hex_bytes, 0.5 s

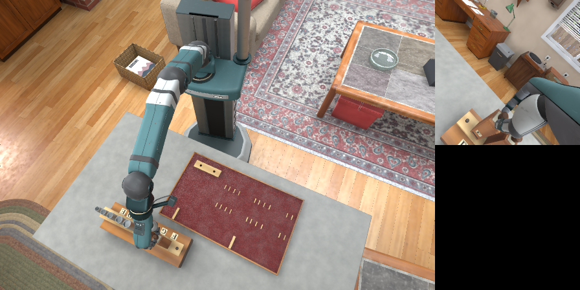R -244 868 112, 9 100 4, -28 7 -96, 4, tips 16 33 125, 16 60 126, 7 45 65. Base. Camera 1154, -5 89 45, 100 5 0

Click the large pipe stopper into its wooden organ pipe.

80E81E8067EF754716FFF800800800800800800800800800800800800
